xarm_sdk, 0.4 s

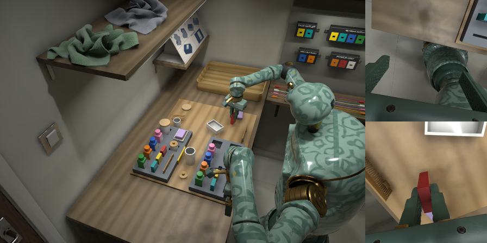R 445 -342 79, 0 -1 -100, 96 -27 0, 15. L 318 265 230, 0 0 -100, 0 -100 0, 110. Base. Camera 267 797 1058, 29 -68 -67, -93 -37 -3
right.set_servo_cartesian([445.1, -342.3, 79.3, -179.9, 0.6, 74.5])
right.set_gripper_position(119)
left.set_servo_cartesian([318.4, 265.3, 230.3, -180.0, 0.1, 0.1])
left.set_gripper_position(850)
base.move(0.0, 0.0, 0.0)

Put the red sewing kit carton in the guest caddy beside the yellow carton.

right.set_servo_cartesian([440.2, -249.4, 114.7, -180.0, 0.7, 78.7])
right.set_gripper_position(104)
left.set_servo_cartesian([318.5, 265.8, 230.2, -180.0, 0.1, 0.1])
base.move(0.1, 0.1, 0.0)
